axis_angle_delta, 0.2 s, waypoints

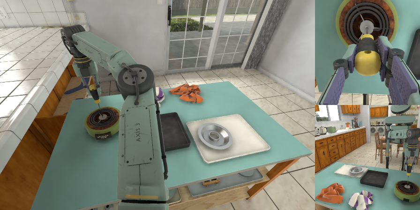R 879 38 253, 0 -1 -100, -11 -99 1, 31. Base. Head -22 40. Camera 234 -32 643, 71 -29 -64, -37 -93 0

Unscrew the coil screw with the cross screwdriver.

position: 0.1 0.0 -0.4; rotation: 0.01 0.01 1.00 54.6; gripper: 0.0
base: 0.1 0.0 0.0
